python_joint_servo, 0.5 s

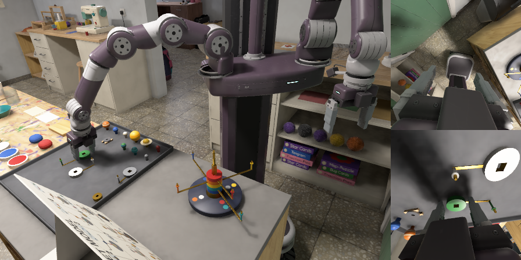R joints 83 70 15 59 -33 28 -98, 73 -731 25, -23 -22 -95, 69 -72 0, 58. L joints -12 14 29 106 0 31 11, 396 118 218, 0 0 -100, 0 -100 0, 94. Torso joints 764. Base. Camera 990 -377 621, -85 9 -51, 14 99 -6
right.servo_j([1.441, 1.226, 0.265, 1.034, -0.580, 0.491, -1.708])
right.gripper.move(0.058)
left.servo_j([-0.201, 0.243, 0.503, 1.848, 0.002, 0.549, 0.199])
left.gripper.move(0.094)
torso.move(0.764)
base.move(0.000, 0.000, 0.000)

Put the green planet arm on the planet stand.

right.servo_j([1.440, 1.235, 0.266, 1.027, -0.586, 0.488, -1.702])
right.gripper.move(0.018)
